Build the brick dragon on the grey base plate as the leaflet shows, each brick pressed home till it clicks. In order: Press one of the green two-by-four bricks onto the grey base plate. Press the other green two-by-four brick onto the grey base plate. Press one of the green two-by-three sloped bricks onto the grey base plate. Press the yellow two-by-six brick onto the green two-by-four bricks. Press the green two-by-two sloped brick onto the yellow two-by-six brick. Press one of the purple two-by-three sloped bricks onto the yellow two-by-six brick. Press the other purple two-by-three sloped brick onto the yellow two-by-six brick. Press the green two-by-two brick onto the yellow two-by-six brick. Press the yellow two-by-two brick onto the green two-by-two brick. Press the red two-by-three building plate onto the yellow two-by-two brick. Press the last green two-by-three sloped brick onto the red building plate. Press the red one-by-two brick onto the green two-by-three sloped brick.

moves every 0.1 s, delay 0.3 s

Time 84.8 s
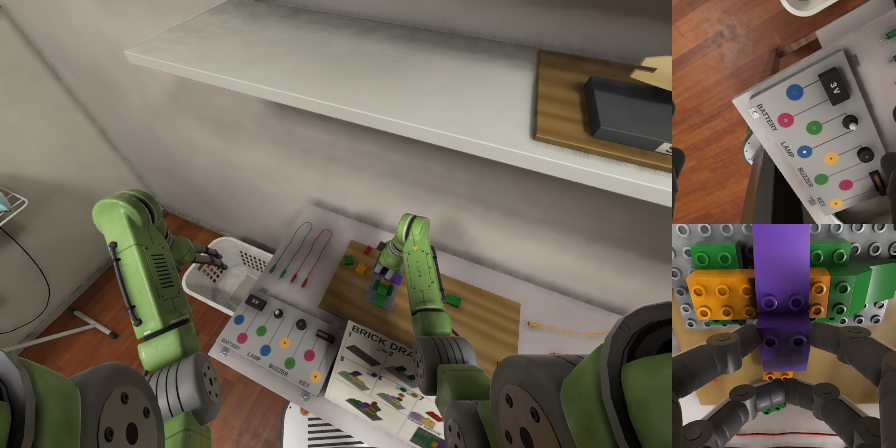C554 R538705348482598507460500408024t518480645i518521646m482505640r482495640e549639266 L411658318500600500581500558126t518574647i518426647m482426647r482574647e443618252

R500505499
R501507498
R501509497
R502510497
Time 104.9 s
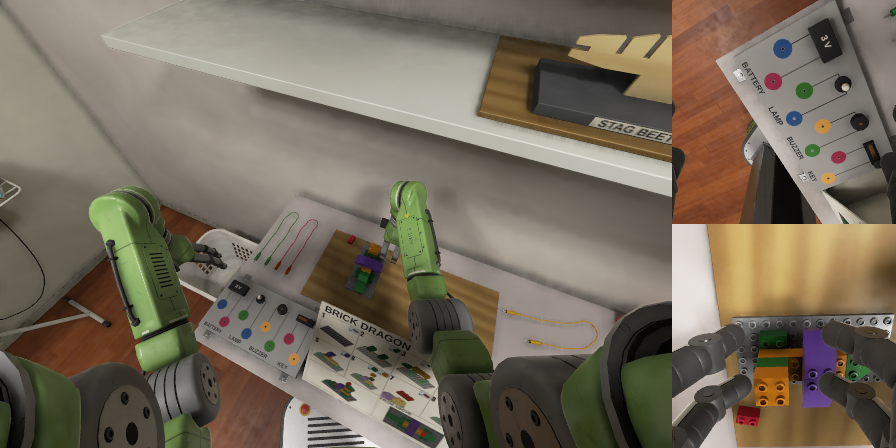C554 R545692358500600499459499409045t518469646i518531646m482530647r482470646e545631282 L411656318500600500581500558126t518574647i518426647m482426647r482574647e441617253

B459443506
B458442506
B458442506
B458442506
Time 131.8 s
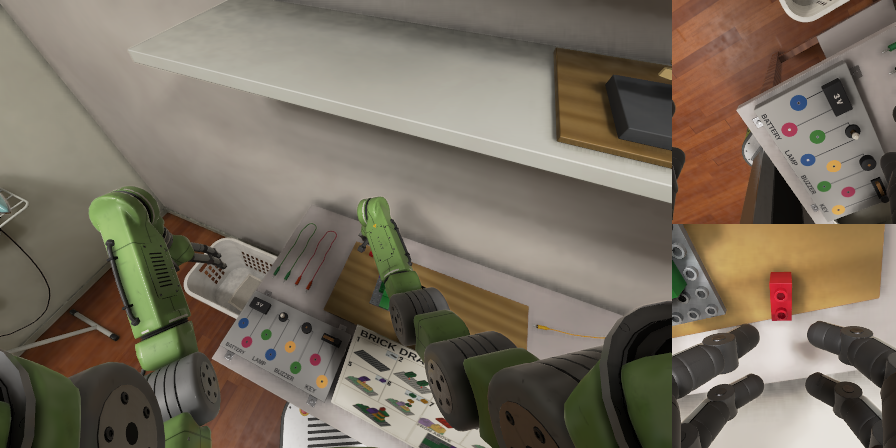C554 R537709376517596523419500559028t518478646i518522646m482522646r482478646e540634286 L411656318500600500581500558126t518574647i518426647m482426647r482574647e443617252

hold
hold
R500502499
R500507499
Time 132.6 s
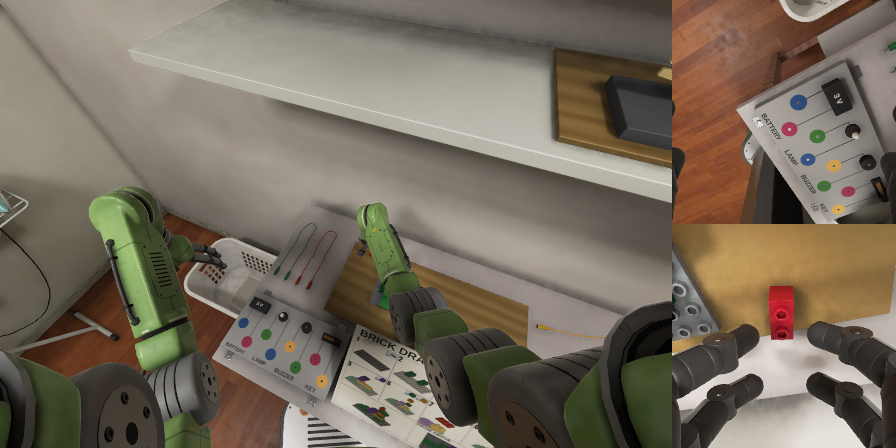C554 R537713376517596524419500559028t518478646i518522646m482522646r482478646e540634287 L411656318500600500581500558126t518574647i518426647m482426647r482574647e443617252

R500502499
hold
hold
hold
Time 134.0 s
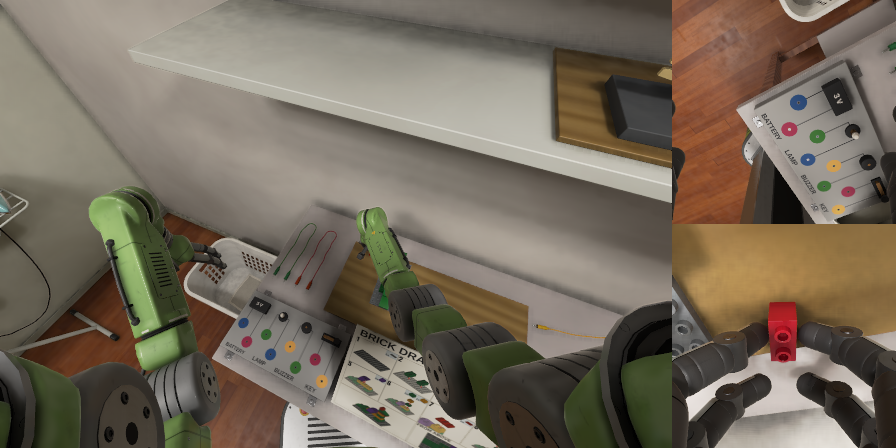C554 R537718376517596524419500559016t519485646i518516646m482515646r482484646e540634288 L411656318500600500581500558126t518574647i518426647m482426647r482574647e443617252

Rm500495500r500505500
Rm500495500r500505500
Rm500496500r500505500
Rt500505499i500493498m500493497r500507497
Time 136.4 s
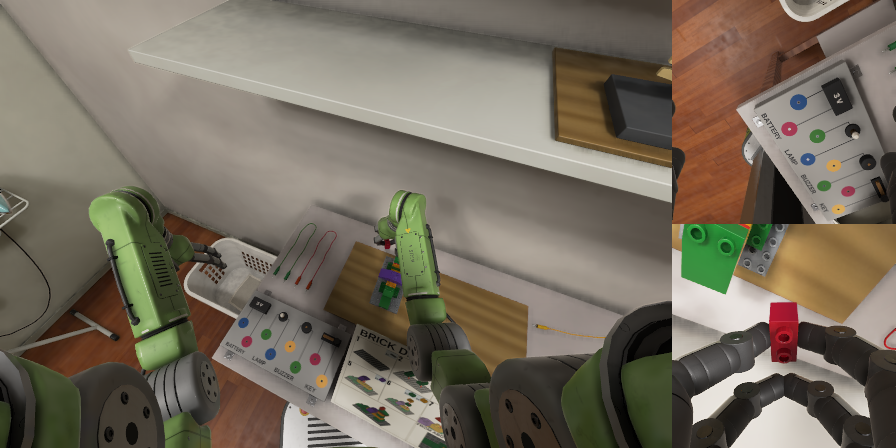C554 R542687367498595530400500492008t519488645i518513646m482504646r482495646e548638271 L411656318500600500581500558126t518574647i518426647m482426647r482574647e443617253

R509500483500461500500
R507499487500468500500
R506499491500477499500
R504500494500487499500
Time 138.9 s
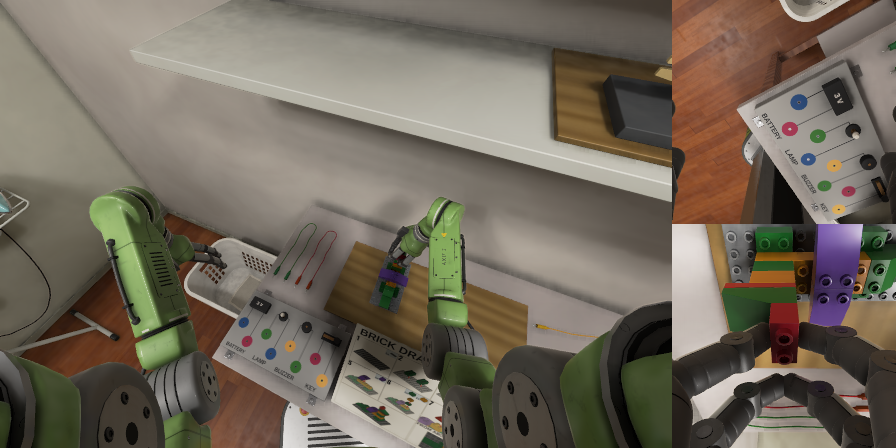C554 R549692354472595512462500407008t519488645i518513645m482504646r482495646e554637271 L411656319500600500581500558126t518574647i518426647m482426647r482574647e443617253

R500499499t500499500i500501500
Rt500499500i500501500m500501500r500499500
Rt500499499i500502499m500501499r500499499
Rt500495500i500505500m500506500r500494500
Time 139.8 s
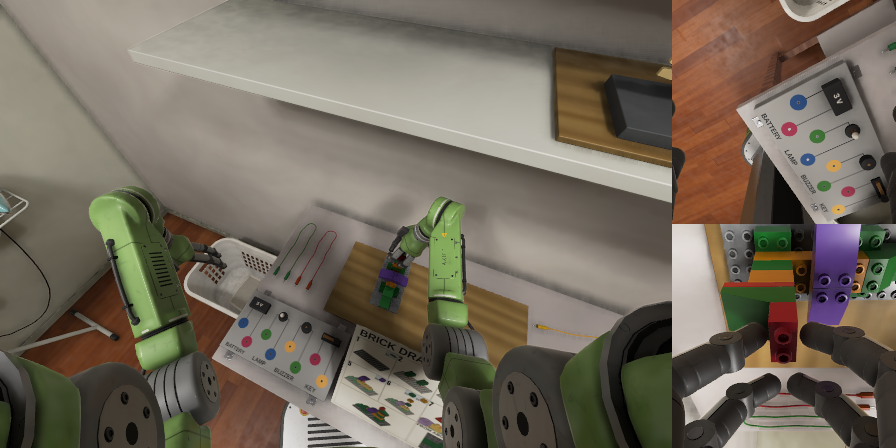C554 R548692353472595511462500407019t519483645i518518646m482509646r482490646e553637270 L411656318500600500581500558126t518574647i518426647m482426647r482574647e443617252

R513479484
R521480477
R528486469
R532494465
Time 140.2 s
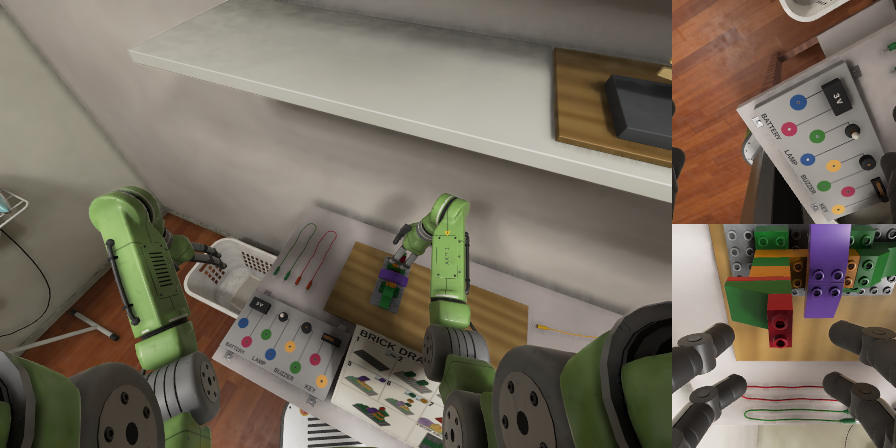C554 R549686352472595511462500407056t519463646i518535647m482534647r482466647e553636269 L411656318500600500581500558126t518574647i518426647m482426647r482574647e443617252

R529503468
R522508475
R514509485
R507507492
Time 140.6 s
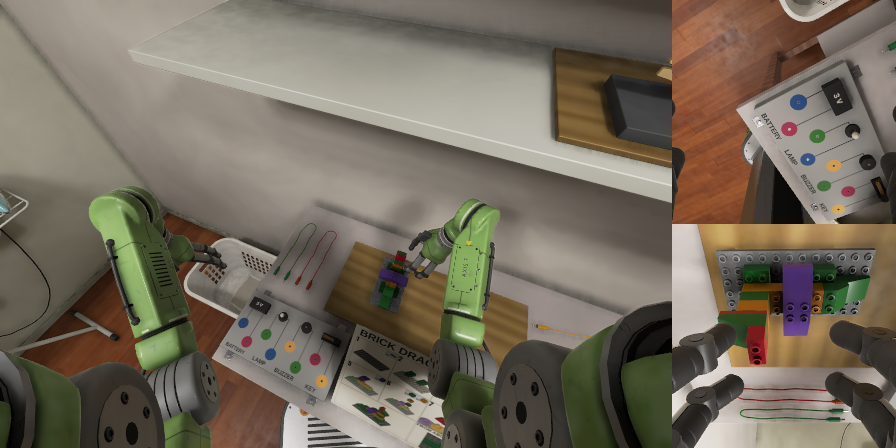C554 R560680340472595512462500407055t519464646i518536647m482535647r482465646e555636261 L411656318500600500581500558126t518574647i518426647m482426647r482574647e443617252

hold
R500502498
R500500499
hold
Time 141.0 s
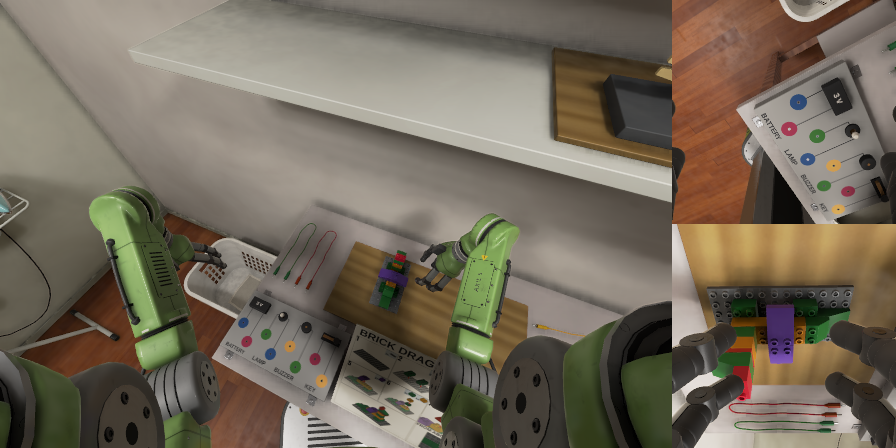C554 R567683334471595512462500407055t519464646i518536647m482535647r482465646e554637257 L411656319500600500581500558126t518574647i518426647m482426647r482574647e443617253

hold
hold
hold
hold
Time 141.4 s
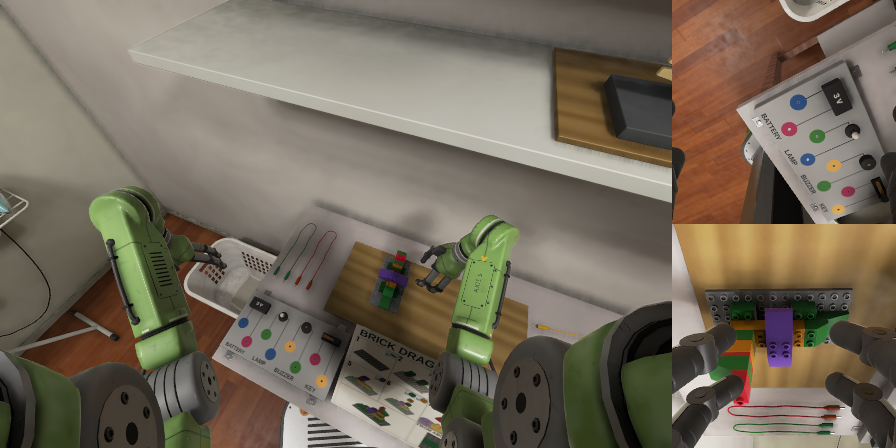C554 R567684333472595511462500407055t519464646i518536647m482535647r482465646e554637256 L411656318500600500581500558126t518574647i518426647m482426647r482574647e443617253

hold
hold
hold
hold
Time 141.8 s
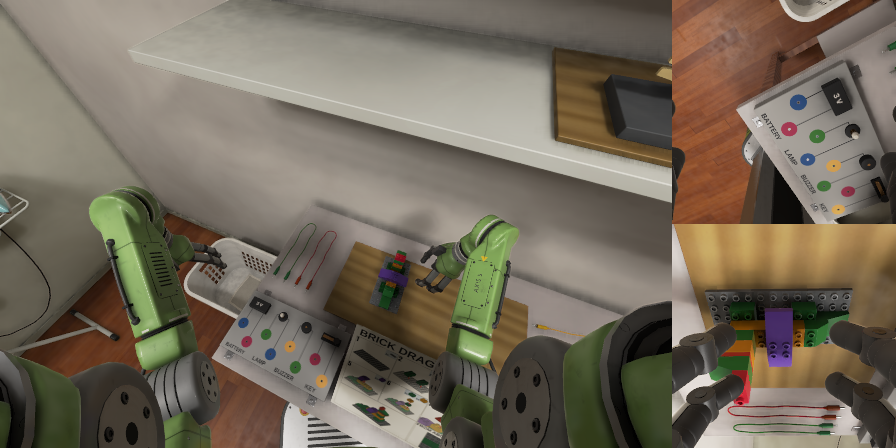C554 R567684333472595511462500407055t519464646i518536647m482535647r482465646e554637256 L411656318500600500581500558126t518574647i518426647m482426647r482574647e443617253

hold
hold
hold
hold
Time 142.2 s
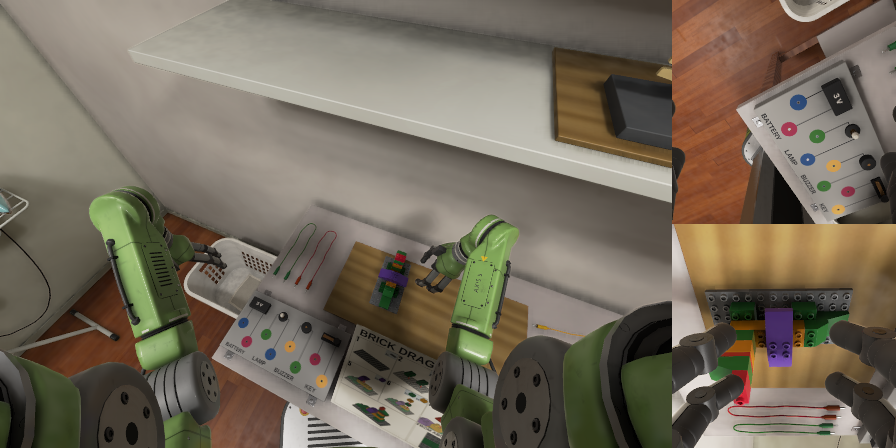C554 R567684333472595511462500407055t519464646i518536647m482535647r482465646e554637256 L411656318500600500581500558126t518574647i518426647m482426647r482574647e443617253

done
